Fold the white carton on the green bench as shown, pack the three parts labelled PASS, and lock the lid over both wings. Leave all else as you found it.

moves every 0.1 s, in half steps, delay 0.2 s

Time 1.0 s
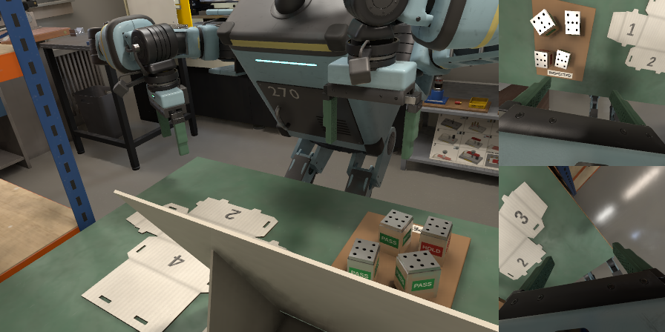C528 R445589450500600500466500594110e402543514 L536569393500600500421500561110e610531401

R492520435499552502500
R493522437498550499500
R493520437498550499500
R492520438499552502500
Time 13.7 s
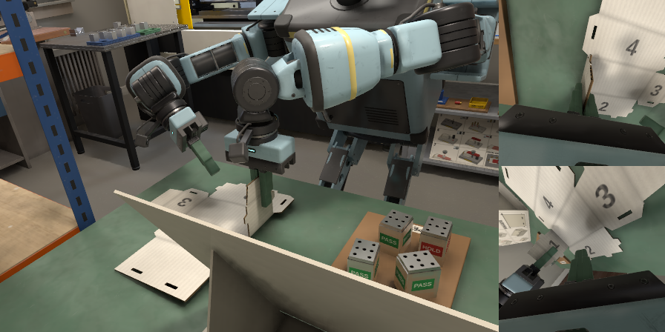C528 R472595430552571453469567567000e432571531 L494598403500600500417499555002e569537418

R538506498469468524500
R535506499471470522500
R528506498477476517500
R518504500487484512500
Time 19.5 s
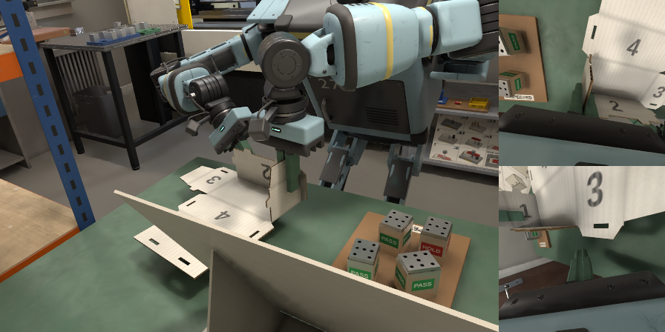C528 R488602442543567440441572538000e430576545 L507587398500600500428500570002e583530412

R458526537516508487500 L514496496500508500500
R455526535516508487500 L508498496500508500500
R452518507
R453510475504502498500 L500500500
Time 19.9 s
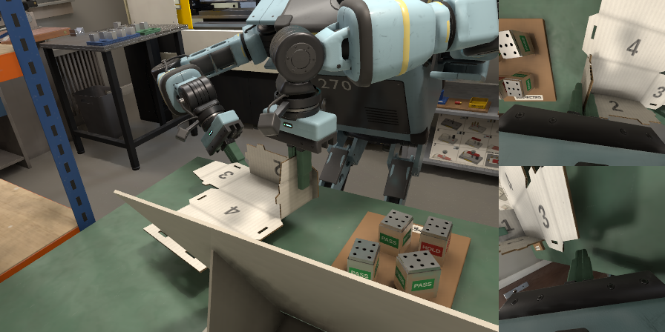C528 R481608450546570445451571551000e429575554 L511586397500600499433500574002e586529411

R454504458 L500500500
R455504457e502498467
R473486470
R490464487
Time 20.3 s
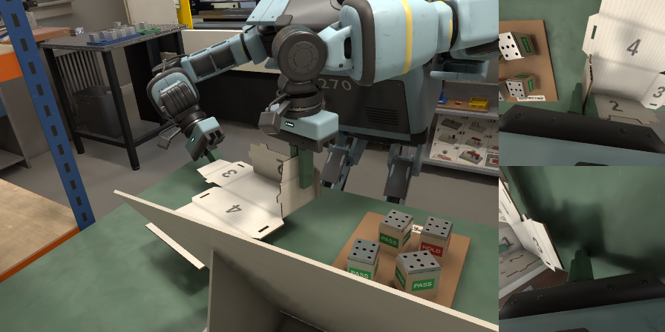C528 R470609446547571447454571553000e429576550 L511586397500600499434500575002e587529411

R501450496
R504448495
R509450489
R517450480
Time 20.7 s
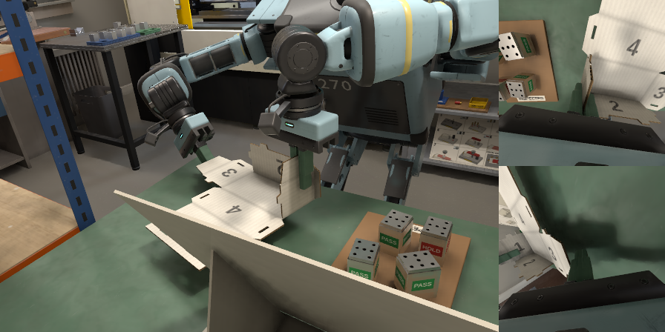C528 R468601443547571447454571554000e429572547 L511586397500600500434500575002e587529411

R526456472
R529464469
R526468470
R523472473e504482467
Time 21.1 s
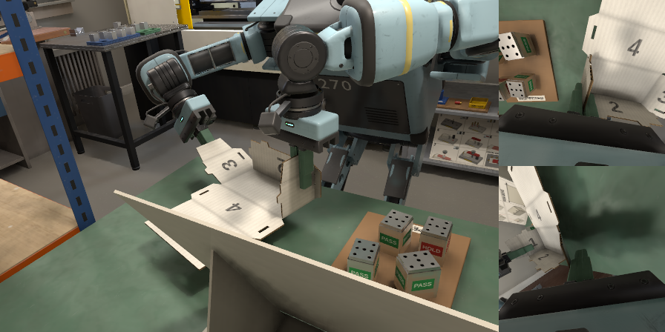C528 R472591438547571447454571553000e429569540 L511586397500600500434500575002e587529411

R521478476
R519484477
R519492477
R519494477
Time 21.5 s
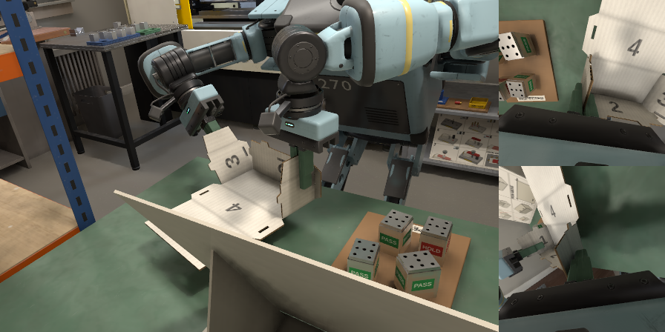C528 R477585433547571447454571554000e431566533 L511586397500600499434500575002e587529411

R518498481
R513500488
R506502492
hold
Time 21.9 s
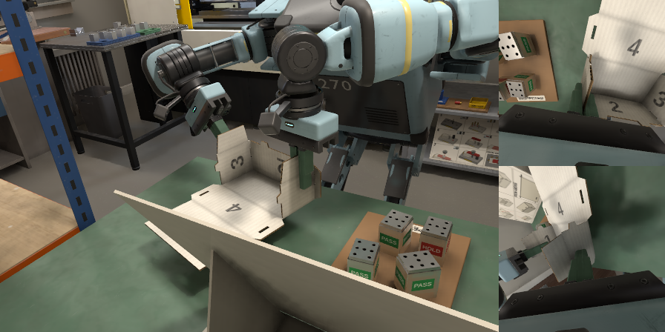C528 R481584428547571447454570554000e432566528 L511586397500600499434501575002e586529411

hold
hold
R483502504
R462508507
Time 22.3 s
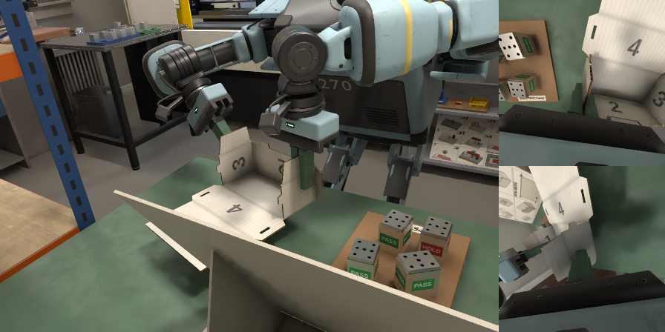C528 R481584428547571447454570554000e432566528 L511586397500600499433501575002e587529411

R440522496
R430534480
R432542463
R441548449
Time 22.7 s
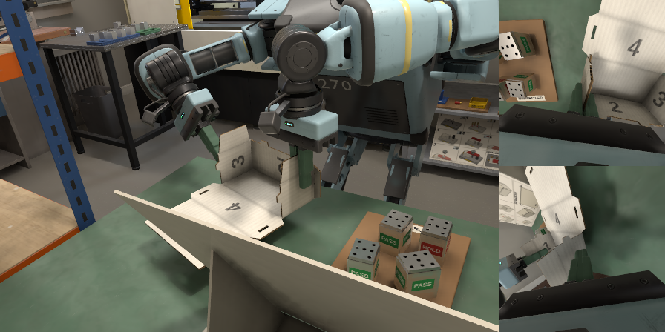C528 R470589427547571447454571553000e432569530 L511586397500600499434500575002e587529411

R444550445499500502500e519512459
R443550444e523508454
R443548444
R449548443
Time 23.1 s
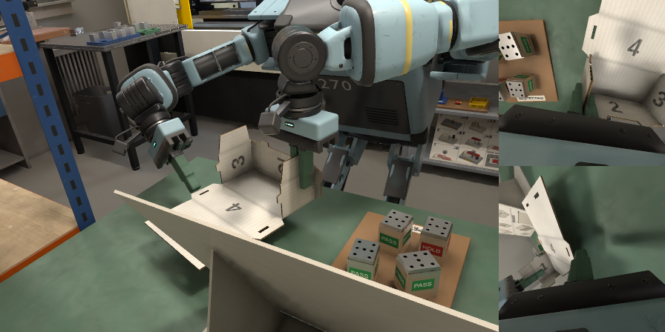C528 R457599416547571447454571553000e436572521 L511586397500600499434500575002e587529411

R473536443 L500498500
R500520442 L500496500
R511512441 L500494500
R511506444 L500498500
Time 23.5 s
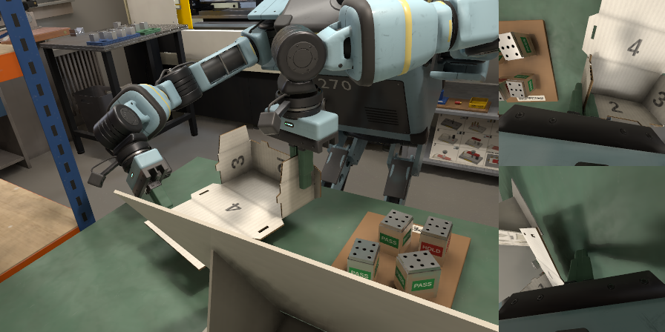C528 R451607404548570447454571553000e445573507 L511585397500600500434500575002e586529411

R505476463 L500512500
R499444483 L500528500
R497438500 L502532501
R506450508 L502532501
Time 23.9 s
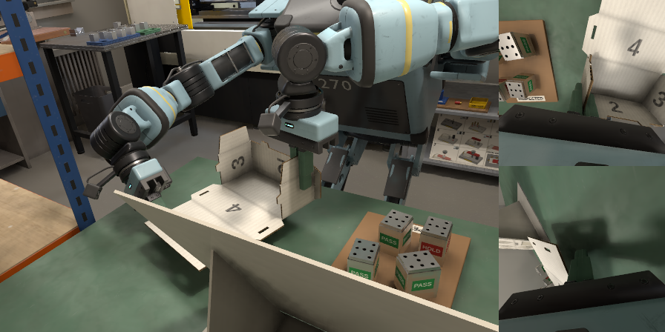C528 R452603396547570447454571553000e452567498 L511588397500600500433500575002e587530410

R515458516 L502532501501502498500
R524458521e468488531 L502532501
R534462528 L502530501
R543466536 L500528500
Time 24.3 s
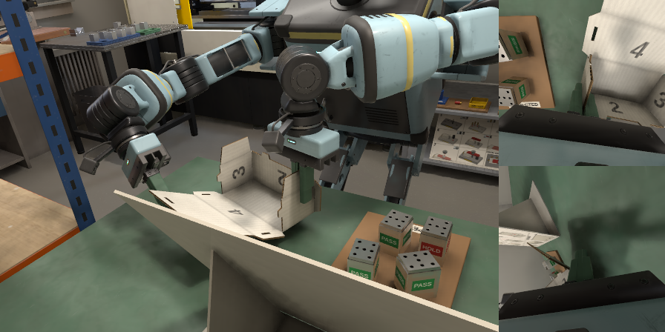C528 R455593399547571447453571553000e447565503 L511594397498600500433499575002e587534409

R550474543 L500526500
R556480545 L499520502
R558484549 L499512502
R556488548 L499506502
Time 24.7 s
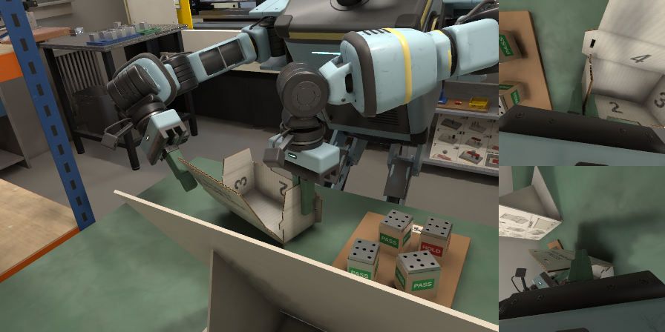C528 R467586409546571446453571553000e440565512 L511600397499600500434499575002e587537409

R549498541e483498530
R540502534
R526504519
hold
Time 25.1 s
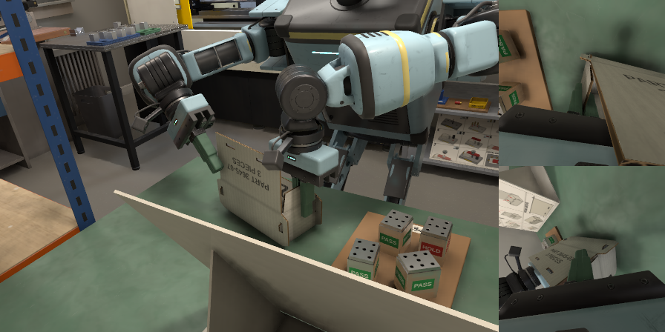C528 R475585416546571446454571553000e435565520 L511600398500600500436500577002e587537409

hold
hold
R490502494
R473500488 L500506494500492500527
R458494491
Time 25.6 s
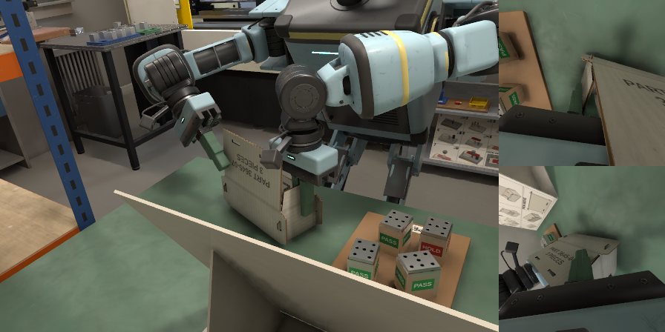C528 R476585417546571446454571553000e435565520 L511600398500600500437500577002e587537409

R449484501
R448472521 L497498500500498500500
R456464536 L499496502
R468468531 L503486503
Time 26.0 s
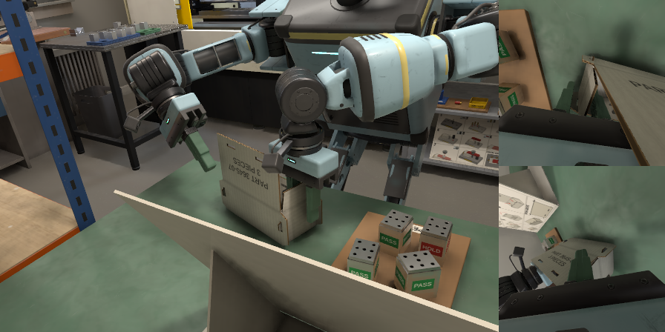C528 R467583416547571447454571553000e435564521 L511601397500600500434500575029e586537409

R482482519 L505474504
R494492508 L505456504
L508438506e508462506
L513428509
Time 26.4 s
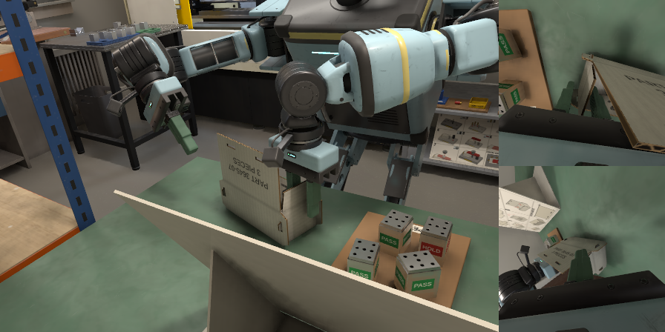C528 R461577422547571447453571553000e433562525 L512597398500600500434500575029e587534409

L518426510500498500500
L524436499500486497500
L527448486501470496500
L529472469500456494500
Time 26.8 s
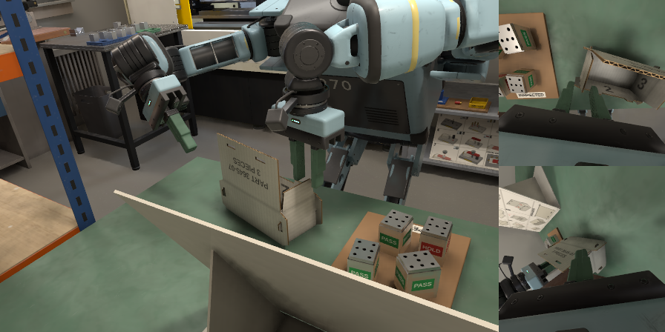C528 R461577422547571447453571553000e433562525 L515582400500600500433500574029e591526410

L527494460500448494532
L525504458500446494500e507496501
L524504460498444493500e500494503
L521504463495444493500e496496502
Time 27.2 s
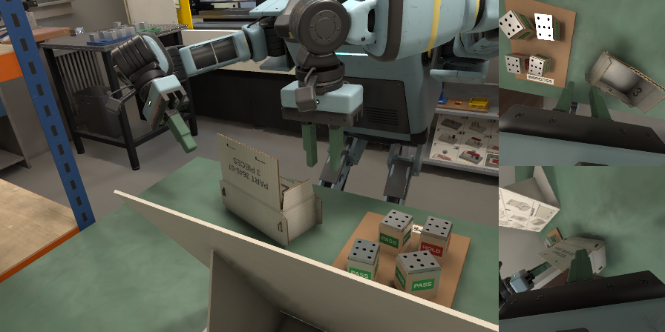C528 R461577422547571447453571553000e433562525 L521577393504600501412503547041e593524410

L519506466495444493500
L519506466495444493500
L517506467495444493500
L517506470495446493500
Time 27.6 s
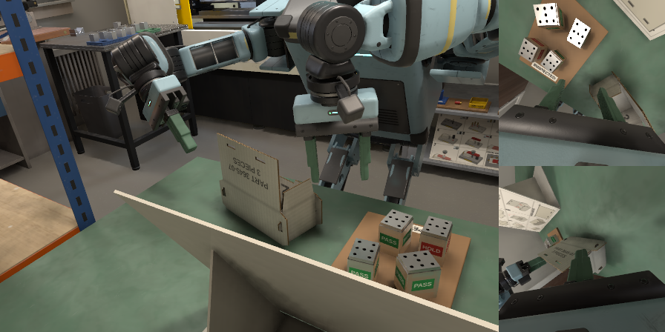C528 R461577422547571447453571553000e433562525 L526578384509600500400509501061e593524411

L516504472494446495500
L516506472492444494500
L515506470492444494500
L513506472492446494500e485500505
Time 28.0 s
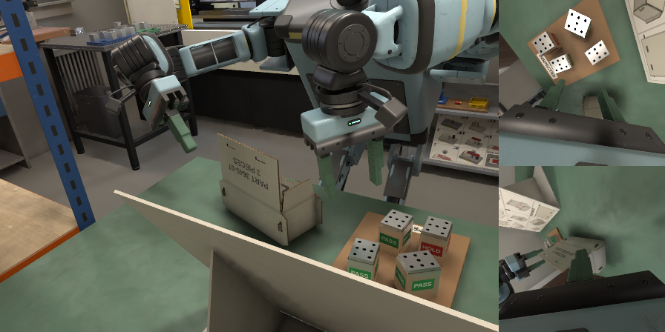C528 R461577422547571447453571553000e433562525 L529579378512599501407512465061e591525411

L515508473491446492500
L516506472491444492500
L517506470490444494500
L517508470490446494500
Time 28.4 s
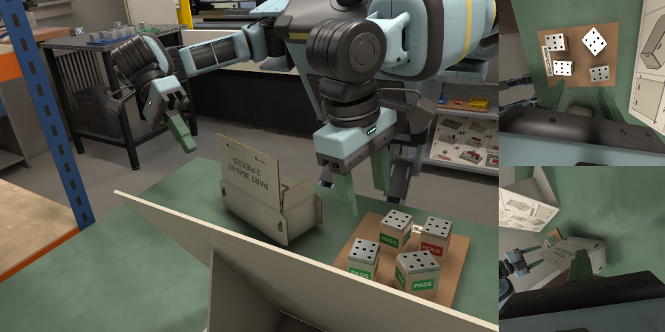C528 R461577422547571447453571553000e433563525 L532580372517598501431513429061e587526412

L519510469490446494500
L519510466488446492500
L521508463488448492500
L524508463488450492500
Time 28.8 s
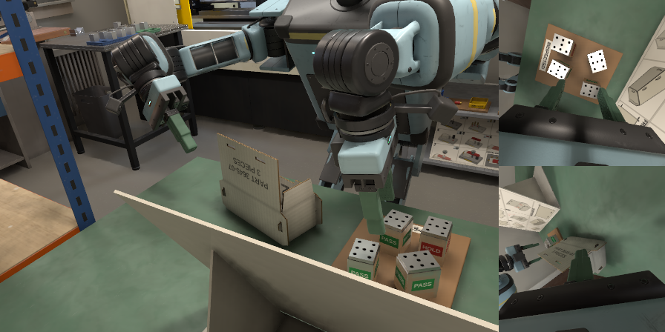C528 R461577422547571447453571553000e433563525 L536582365521598502467509406061e584529412

L523506464488456492500
L518506473491468495500
L511504483494480498500
hold
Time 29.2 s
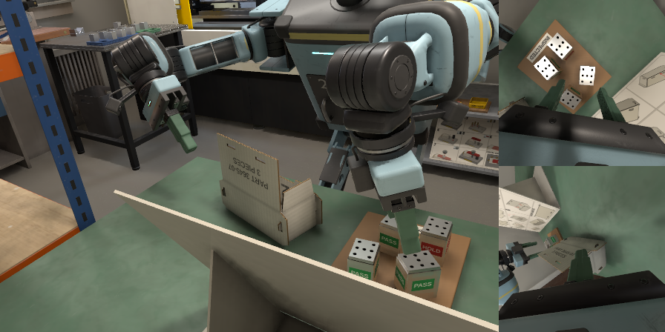C528 R461577422547571447453571553000e433563525 L541583357525597502502502400061e578535413

hold
L498500499
hold
L500500500500500500500
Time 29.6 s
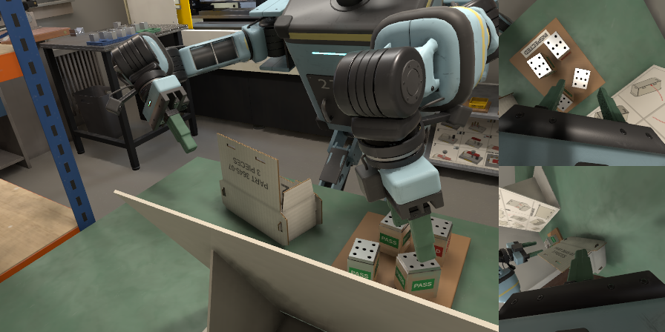C528 R461577422547571447453571553000e433563525 L542584356526597502508500400061e578536413

hold
L500502500500500500486
L500516500
L500532503500498500500
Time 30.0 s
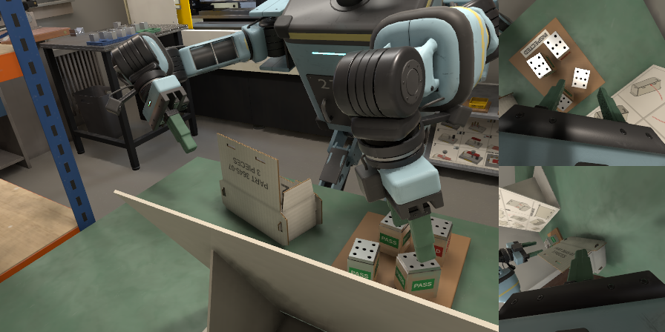C528 R461577422547571447453571553000e433563525 L542584356526597502508500400060e578536413

L502546504500496500500
L505550504
L507548504
L510540501
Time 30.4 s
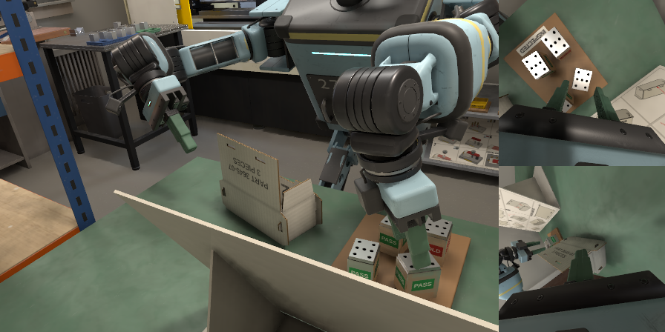C528 R461577422547571447453571553000e433563525 L542591356526597502510500400047e581538411

L507530501
L504518501
L503508500
hold
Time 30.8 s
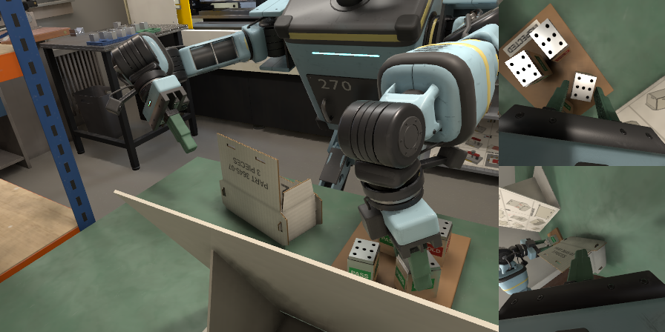C528 R461577422547571447453571553000e433563525 L544599357526597502510500400047e584540409

L500500500
L500500500500500500472
hold
hold
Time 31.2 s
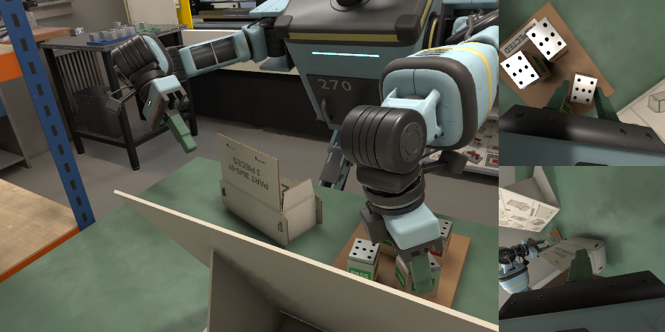C528 R461577422547571447453571553000e433563525 L544600357526597502510500400046e584540409

hold
hold
hold
L497476500
L497446500
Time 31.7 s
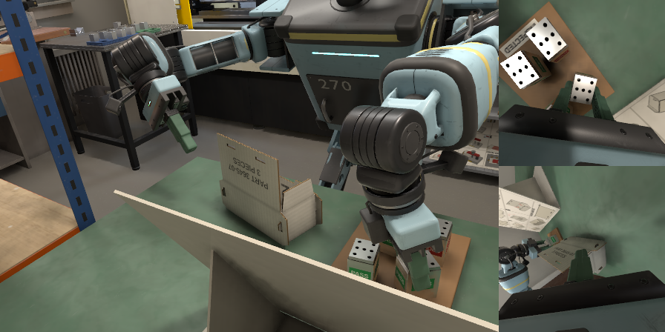C528 R461577422547571447453571553000e433563525 L544600357526597502510500400035e584540409

L492412501
L485398505502506501500
L480410520505526504500
L479436537506544508500
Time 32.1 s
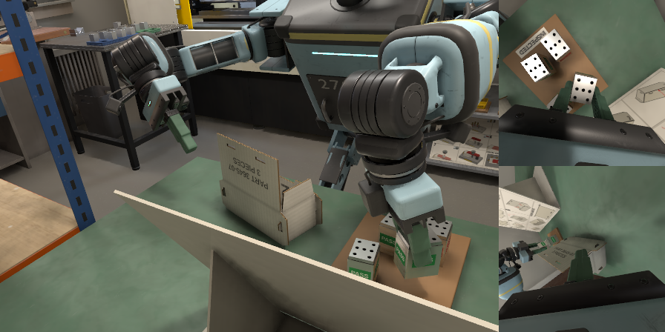C528 R461577422547571447453571553000e433563525 L542583357525597502508500400035e581534412

L478456544507552511500
L478464544507552511500
L475472542508552509500
L472476542506554508500
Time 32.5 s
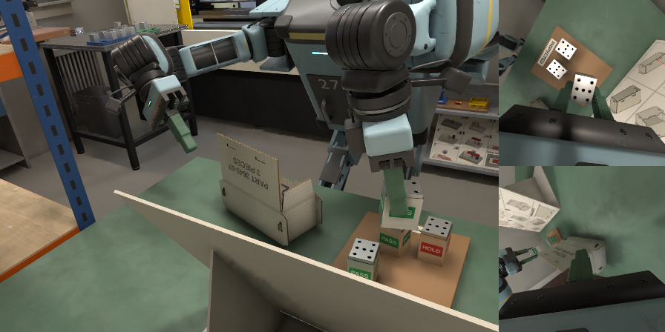C528 R461577422547571447453571553000e433563525 L537573366519598498472504404035e589524412

L472480542505554510500
L473482540504554508500
L473486540502554507500
L472488539502554507500
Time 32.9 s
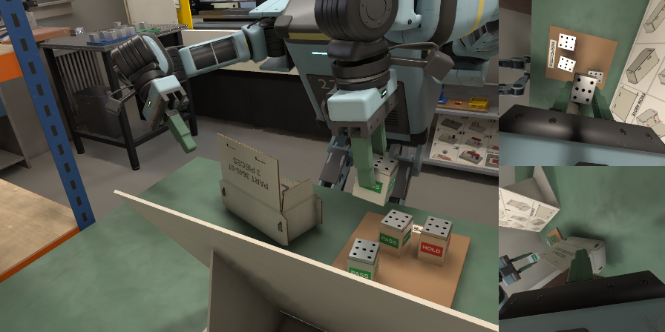C528 R461577422547571447453571553000e433563525 L531568375512599496435504424035e593520412

L472492539502554507500
L470494538499554507500e507492501
L470496538498554506500e506492502
L472498536498554506500e502494501
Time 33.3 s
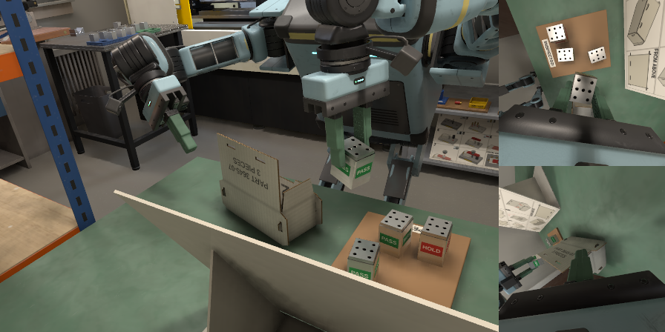C528 R461577422547571447453571553000e433562525 L525567383504600492410500457035e595519412

L470502535496554505500
L470502535496554505500
L470506535495554503500
L470506532493554505500
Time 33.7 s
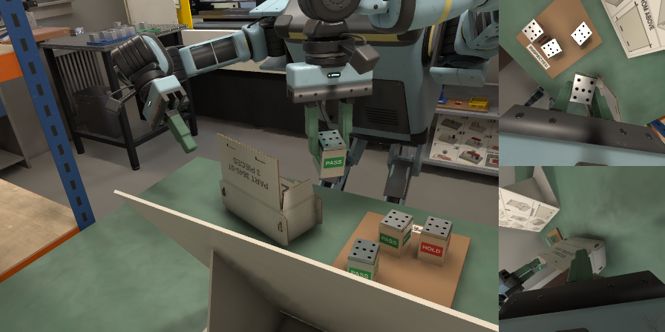C528 R461577422547571447453571553000e433562525 L519567391497599489400497497035e596518412

L468510531492554504500
L468512531492554504500
L468514531490554502500
L468516528490552502500e489504501
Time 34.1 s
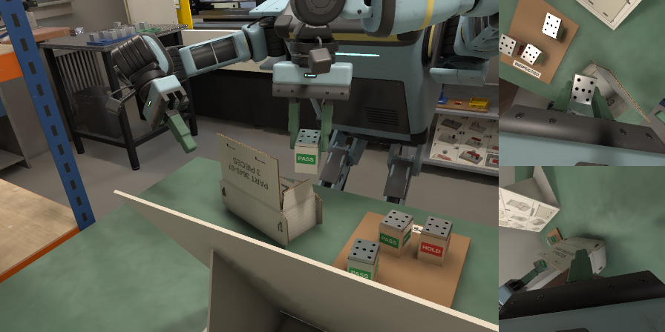C528 R461577422547571447453571553000e433562525 L512570398489598486407495537035e594520412

L470518527489548504500
L472518524489544501500
L481514516492532501500
L489508509496518502500
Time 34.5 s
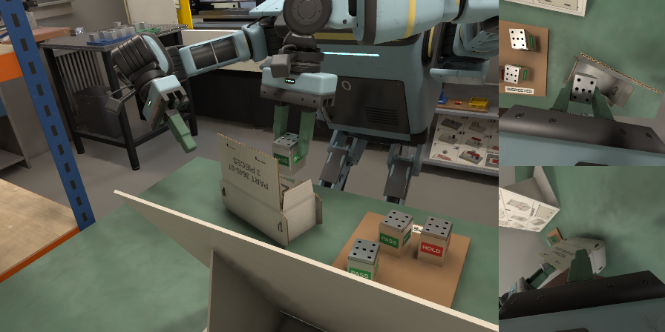C528 R461577422547571447453571553000e433562525 L506574404482597483428499569035e592522412

L496502505499508502500
hold
hold
L494514495500504500500
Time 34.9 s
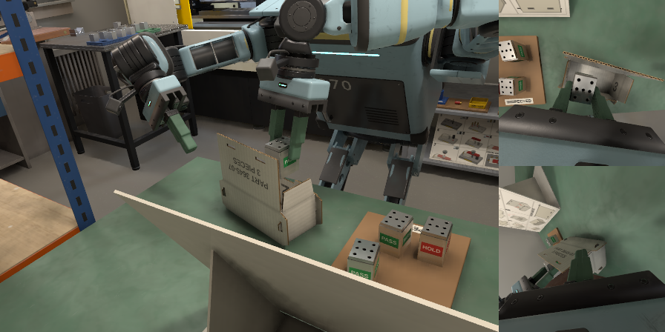C528 R461577422547571447453571553000e433562525 L504575405480597483434500575035e591523411

L489532491500506500500
L488556490500506500500
L489570491
L492578494500502500500e488536492
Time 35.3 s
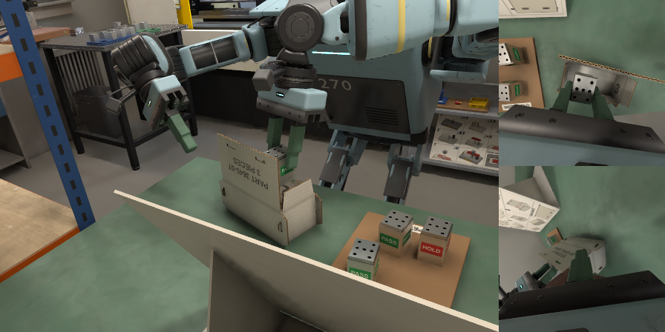C528 R461577422547571447453571553000e433562525 L502584403480597484437500578035e590527410

L494576495e490534494
L495562496e490524497
L498546499e495520496
L500530500e497514497
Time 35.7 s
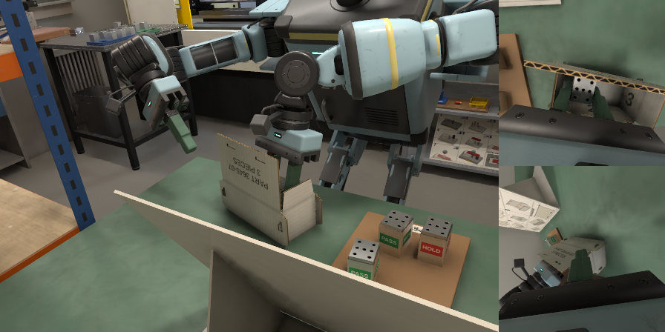C528 R461577422547571447453571553000e433563525 L500599402480597484437500578035e587534409

L500518500500500500510
L500508500500500500507
L500504500
hold
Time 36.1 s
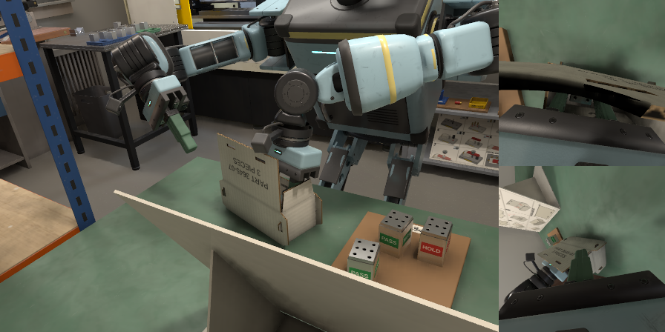C528 R461577422547571447453571553000e433562525 L500603402480597484437500578042e587536409

hold
hold
L502486501
L503470503
L508446506
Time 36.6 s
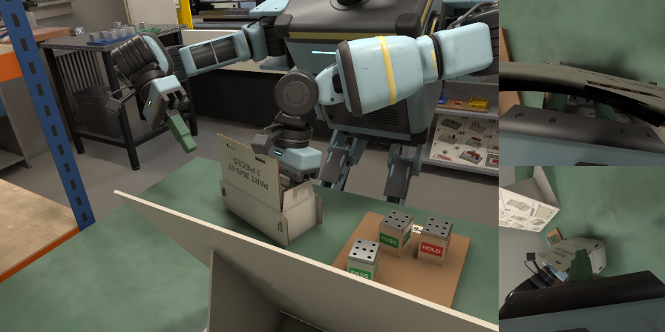C528 R461577422547571447453571553000e433562525 L500602402480597484437500578042e587536409

L512426510
L515416513
L519416508500500500520
L534432484500494500500
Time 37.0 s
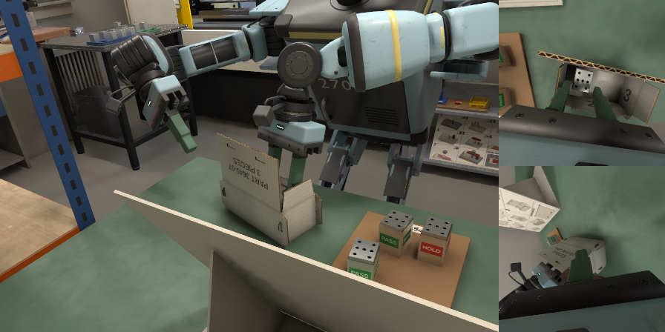C528 R461577422547571447453571553000e433562525 L503587404480597484437500578042e590529410

L549454458501486498500e545474499
L560480430501480498500
L564502413500474497500
R500500500 L563518404498472499500
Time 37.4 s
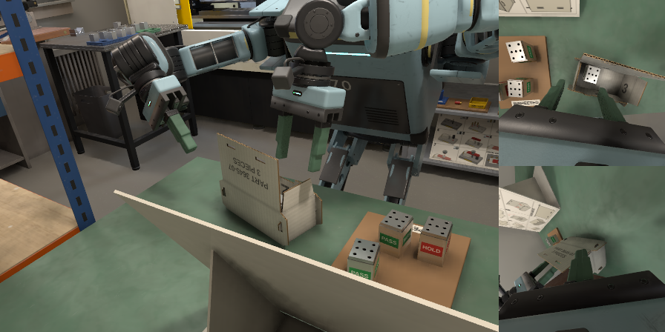C528 R461577422547571447453571553000e433563525 L514577394482597482429500570062e599524409

L560524401500470500500
L555526410500472500500
L547526420497474500500
L532518441497480500500e510506498
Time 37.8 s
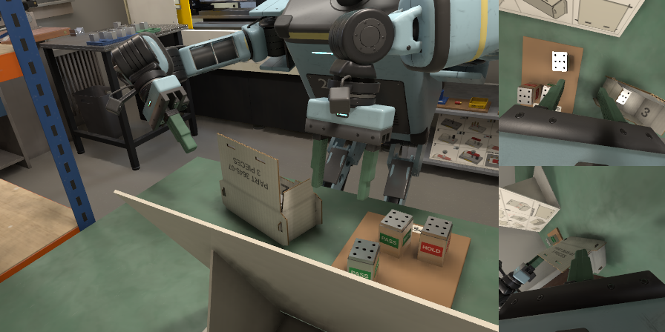C528 R461577422547571447453571553000e433563525 L526581376486597479417500555062e607529406

L520512464500488500500
L509502484500494500500
hold
L500500500
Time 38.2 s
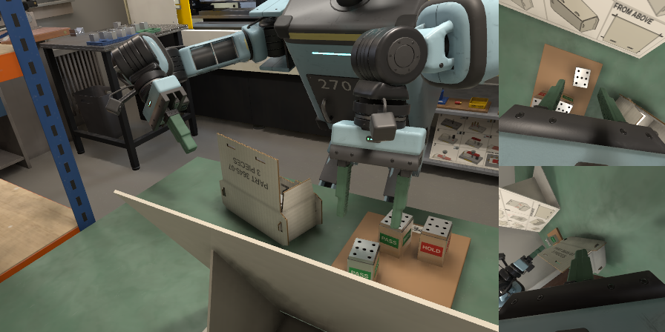C528 R461577422547571447453571553000e432563525 L531584366488597478411500546062e609530406

hold
L499504502500500500486
L499516502
L497532503500498500500
L497544500
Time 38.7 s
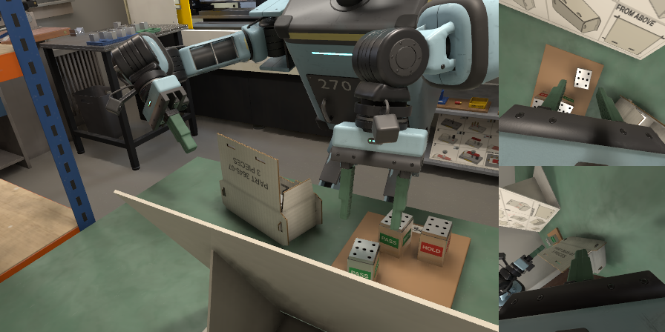C528 R461577422547571447453571553000e432563525 L530585367488597477411500546048e609531406

L496548499
L495548496500498500500
L495542493
L498530493
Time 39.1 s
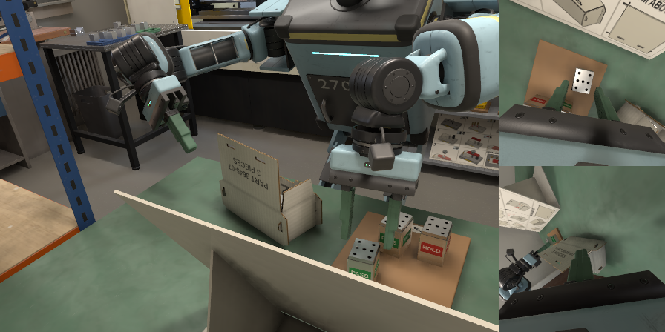C528 R461577422547571447453571553000e433563525 L530595366488597477411500545048e608535405

L498518496
hold
hold
L500500500500500500472
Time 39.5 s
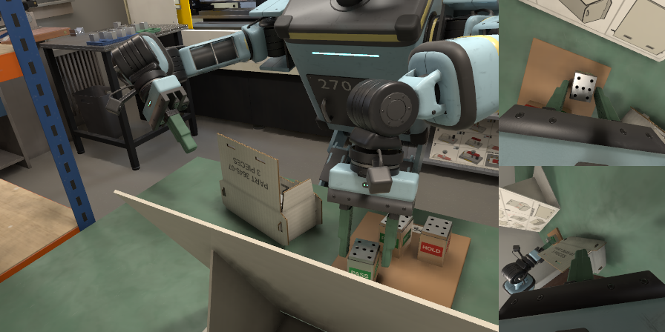C528 R461577422547571447453571553000e433563525 L529600365489597477410500544048e607538404

hold
hold
hold
hold
